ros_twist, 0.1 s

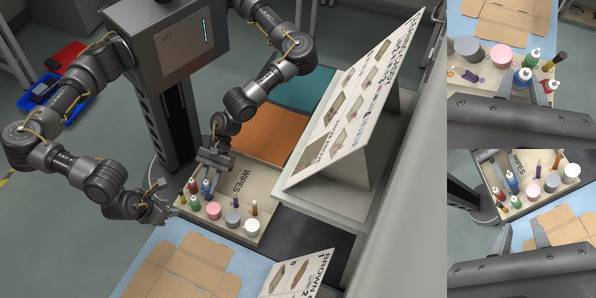R 501 -360 175, -7 56 -83, 99 13 0, 36. L 470 -213 84, 27 -65 -71, -92 -38 1, 29. Base. Camera 1125 -572 1253, -50 34 -80, 64 77 -8

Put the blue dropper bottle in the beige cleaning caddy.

right_twist: {linear: {x: 0.000, y: 0.000, z: 0.000}, angular: {x: 0.00, y: 0.00, z: 0.00}}
right_gripper: {position: 0.036}
left_twist: {linear: {x: 0.002, y: -0.001, z: -0.018}, angular: {x: 0.00, y: 0.00, z: 0.00}}
left_gripper: {position: 0.026}
cmd_vel: {linear: {x: 0.000, y: 0.000}, angular: {z: 0.00}}
